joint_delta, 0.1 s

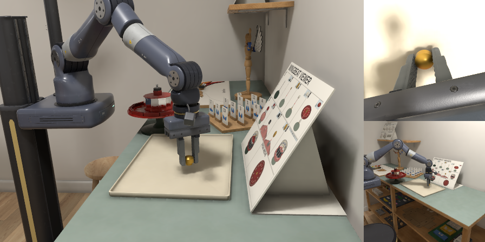R joints 40 69 47 0 63 -158, 533 -399 43, 0 0 -100, -88 -47 0, 26. Torso joints 585. Base. Camera 627 -1249 398, -12 95 -28, 99 11 -5

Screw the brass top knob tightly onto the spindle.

R478420626500455487474 B500500500
